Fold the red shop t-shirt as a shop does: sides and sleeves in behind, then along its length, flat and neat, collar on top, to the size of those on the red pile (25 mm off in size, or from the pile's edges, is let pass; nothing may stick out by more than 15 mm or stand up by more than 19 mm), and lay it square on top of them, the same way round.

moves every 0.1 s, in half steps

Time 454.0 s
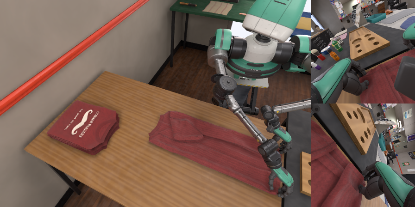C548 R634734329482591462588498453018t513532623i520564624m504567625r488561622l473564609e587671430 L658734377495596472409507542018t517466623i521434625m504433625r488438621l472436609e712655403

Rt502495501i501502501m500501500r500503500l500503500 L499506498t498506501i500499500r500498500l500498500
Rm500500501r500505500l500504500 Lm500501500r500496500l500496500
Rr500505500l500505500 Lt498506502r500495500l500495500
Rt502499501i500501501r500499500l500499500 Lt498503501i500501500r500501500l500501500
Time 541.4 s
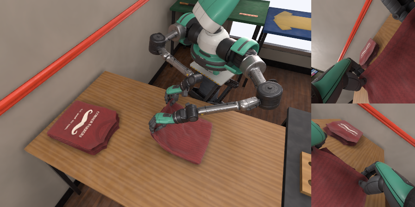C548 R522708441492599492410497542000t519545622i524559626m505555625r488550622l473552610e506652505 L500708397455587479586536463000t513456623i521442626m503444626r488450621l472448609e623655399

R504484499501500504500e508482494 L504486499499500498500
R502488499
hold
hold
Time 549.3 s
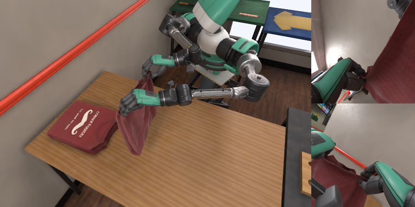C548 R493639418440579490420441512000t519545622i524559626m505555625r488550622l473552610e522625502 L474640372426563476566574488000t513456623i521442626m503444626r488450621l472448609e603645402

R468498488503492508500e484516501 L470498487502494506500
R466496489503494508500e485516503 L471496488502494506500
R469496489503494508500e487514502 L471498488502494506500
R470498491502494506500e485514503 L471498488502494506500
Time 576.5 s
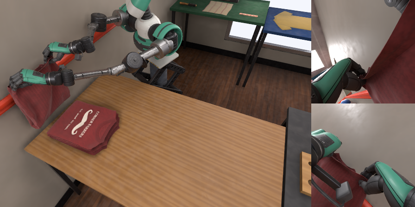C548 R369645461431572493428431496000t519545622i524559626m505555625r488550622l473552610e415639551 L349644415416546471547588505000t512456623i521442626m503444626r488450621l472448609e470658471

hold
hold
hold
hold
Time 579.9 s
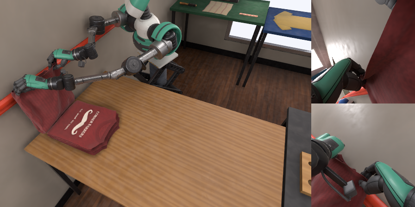C548 R369655462432573493427431496000t519545622i524559626m505555625r488550622l473552610e412644552 L345655418416547471547588505000t512456623i521442626m503444626r488450621l472448609e469665472

R502510503 L507512503
R504510502 L507508503
R504508502 L507506500
R506506501 L508504497
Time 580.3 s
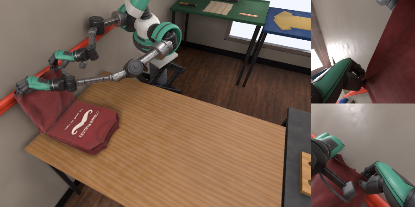C548 R370657463432573493427431496000t519545622i524559626m505555625r488550622l473552610e412645552 L346657419416547471547588505000t512456623i521442626m503444626r488450621l472448609e471668471

R504506499 L509502496
R508504497 L513500494499500498500
R512502497 L517498493499500496500
R516502495497498499500 L519498492
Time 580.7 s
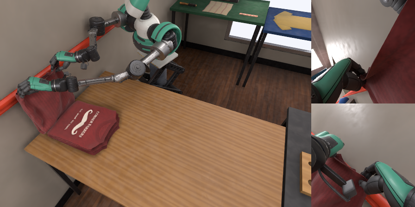C548 R371658462432573493427431496000t519545622i524559626m505555625r488550622l473552610e412645551 L349657417417548471549587505000t512456623i521442626m503444626r488450621l472448609e475669468

R516502495 L522498490498500497500
R516502495498498501500 L521500491498500497500
R516502495498498501500 L521500491498500497500
R516502495498498501500 L521502491
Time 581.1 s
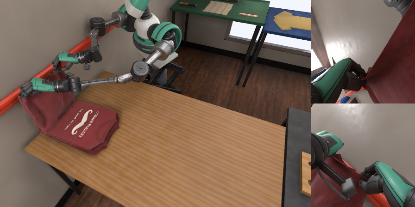C548 R374659460432572491428431496000t519545622i524559626m505555625r488550622l473552610e413646551 L353658415418549470551586503000t512456623i521442626m503444626r488450621l472448609e480668463

R516502495498498501500 L521502491501500497500
R516504495498498501500 L519502492501500497500
R516504495 L519500492499500498500
R516504495498498501500 L519500492498502497500
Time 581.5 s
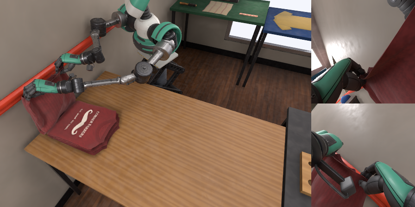C548 R378660459431572489428431496000t519545622i524559626m505555625r488550622l473552610e414647550 L357659413419551470552585503000t512456623i521442626m503444626r488450621l472448609e485667460

R513504494e507496496 L517502493
R513504494 L517502493499500498500
R514502496497500499500 L517504493
R514502496497498499500 L519500492499500498500
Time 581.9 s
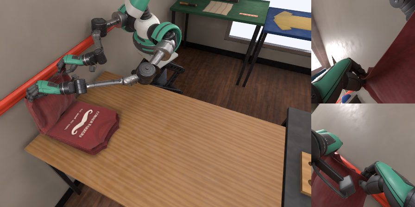C548 R380661458431572488428431497000t519545622i524559626m505555625r488550622l473552610e416646549 L361659412420551470553585503000t512456623i521442626m503444626r488450621l472448609e489667457

R514504496498498501500 L517504493
R512504497 L517502493
R512504497498498501500 L516504495501500497500
R511504495 L514502493
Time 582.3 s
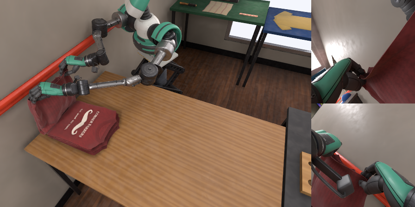C548 R383662457431571486429430496000t519545622i524559626m505555625r488550622l473552610e416647548 L364660410421553470555584502000t512456623i521442626m503444626r488450621l472448609e492667456

R511504495 L514500496
R511502498 L516504495
R511502498498500501500 L514502493
R509502496 L511502495
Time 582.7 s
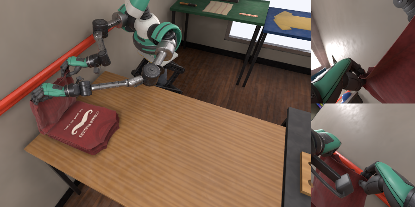C548 R385663456431571485429430497000t519545622i524559626m505555625r488550622l473552610e417648547 L367661409421553470555584502000t512456623i521442626m503444626r488450621l472448609e495667454

R509502496 L509502496
R508502497500498500500 L509502496499500498500
R506502498 L509502496
R504500499
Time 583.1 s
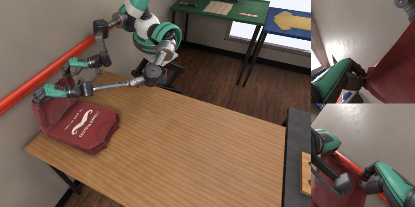C548 R386664455431571485429430496000t519545622i524559626m505555625r488550622l473552610e418648547 L369662408421553470556583502000t512456623i521442626m503444626r488450621l472448609e497668454

hold
R501498502 L501498502
hold
hold
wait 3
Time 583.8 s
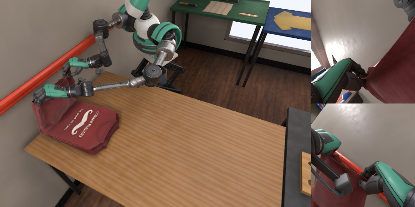C548 R386664455431571485429430496000t519545622i524559626m505555625r488550622l473552610e418648547 L369662408421553470556583502000t512456623i521442626m503444626r488450621l472448609e497668454

hold
R498498501 L498498501
R495498503 L495498503 B499502500
R492498506 L492498506 B498504500
R490498507 L490498507 B497507500
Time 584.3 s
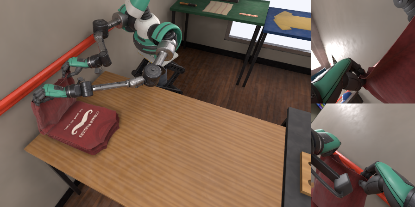C548 R386664455431571485429430496000t519545622i524559626m505555625r488550622l473552610e418648547 L368662408421554470556583502000t512456623i521442626m503444626r488450621l472448609e497668454

R487498506 L488498508 B496509500
R482500509 L482498509 B494511499
R479500512 L479498512 B494511499
R477498513 L476498514 B494512499
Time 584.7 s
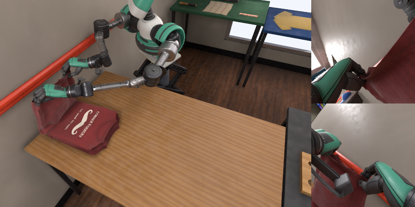C548 R386664455431571485429430496000t519545622i524559626m505555625r488550622l473552610e419648547 L369662408421553470555583502000t512456623i521442626m503444626r488450621l472448609e497667453

R476498514 L476498514e476490511 B493514500
R473500513 L473500513 B492515500
R474498512 L477496513 B493514500
R477500513 L477500513 B493514499
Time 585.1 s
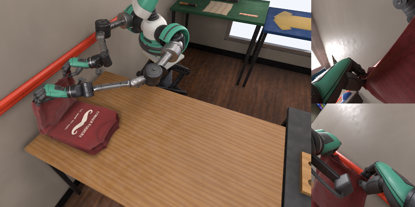C548 R387664455431571485429430496000t519545622i524559626m505555625r488550622l473552610e421648547 L369662408421553470556583502000t512456623i521442626m503444626r488450621l472448609e498666453

R471500514 L473498513 B493514499
R473500513 L473500513500498500500 B494513499
R481498510e487492513 L481498510 B495511500
R484498508 L482498509 B495510500
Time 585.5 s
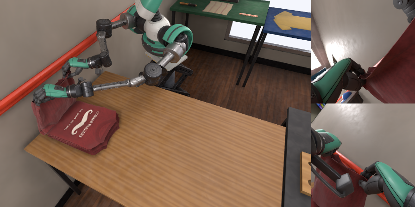C548 R386664455431571485429430496000t519545622i524559626m505555625r488550622l473552610e423648548 L369662408421554470556583502000t512456623i521442626m503444626r488450621l472448609e497666454

R484498508 L486498507 B495508500
R488498508 L490496507 B496506500
R493498507 L494498506 B498504500
L496500505
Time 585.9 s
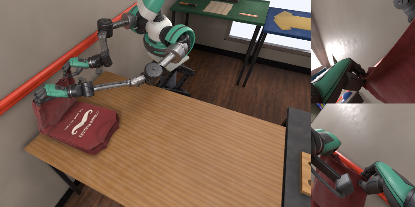C548 R387664455431571485429430496000t519545622i524559626m505555625r488550622l473552610e425647548 L370662408421553469555583502000t512456623i521442626m503444626r488450621l472448609e498666454

hold
hold
hold
hold
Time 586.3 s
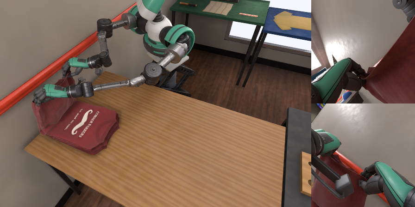C548 R386664455431571485429430496000t519545622i524559626m505555625r488550622l473552610e425647548 L369662408421553469556583502000t512456623i521442626m503444626r488450621l472448609e497666454

hold
L500498500
R500500500
hold
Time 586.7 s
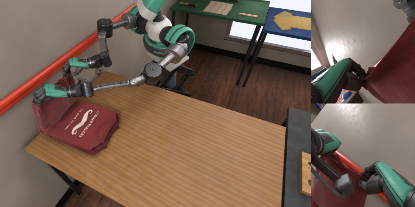C548 R386664455431571485429430496000t519545622i524559626m505555625r488550622l473552610e425647548 L369662408421553469556583502000t512456623i521442626m503444626r488450621l472448609e497666454

hold
hold
R504500499 L504498499
R506502498e501512497 L508500497
R509504496e502516496 L511498495499500498500
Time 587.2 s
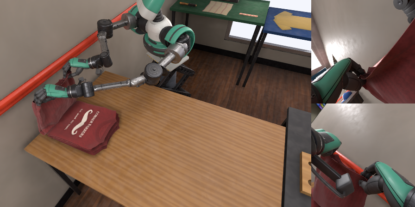C548 R387664455431571485429430496000t519545622i524559626m505555625r488550622l473552610e425648547 L370662408421554469556583502000t512456623i521442626m503444626r488450621l472448609e498666454

R509504496e502516496 L513500494
R512504497 L513498494
R512506497 L516502495499500498500
R511506495 L516500495
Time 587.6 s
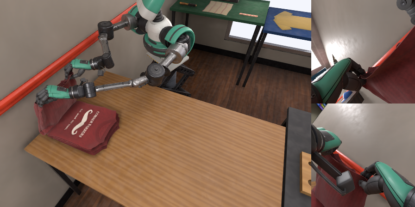C548 R389666454431571485429430496000t519545622i524559626m505555625r488550622l473552610e426651546 L373663406422554469557582502000t512456623i521442626m503444626r488450621l472448609e501665451

R511506495 L516502495
R514506496 L516502495
R514508496 L516504495
R514510496 L516504492
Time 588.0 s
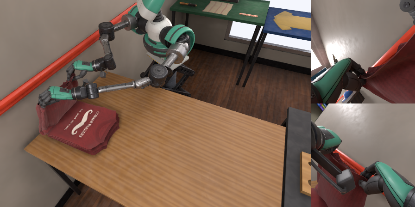C548 R392667452431571485429430496000t519545622i524559626m505555625r488550622l473552610e427652545 L376663405422554469557582502000t512456623i521442626m503444626r488450621l472448609e505665449

R512510497 L516506495
R511510495 L516506495
R511508495 L516508495
R514510496498498501500 L514508493
